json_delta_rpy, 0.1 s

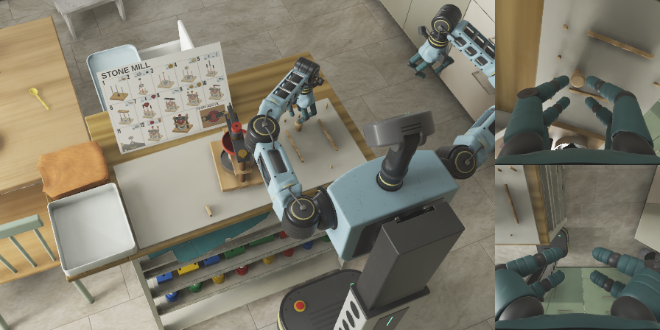R 408 -358 297, 0 0 -100, 1 -100 0, 34, tips 19 -25 109, 19 25 110, -19 25 109, -19 -26 110. L 544 -2 95, 0 0 -100, -95 -30 0, 23, tips 19 19 131, 19 -19 131, -19 -19 131, -19 20 131. Base. Camera -533 636 1649, 51 -21 -83, -37 -93 1

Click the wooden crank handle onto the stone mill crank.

{"left": {"position": {"x": -0.9, "y": 0.2, "z": -7.5}, "grip": 0.21}}
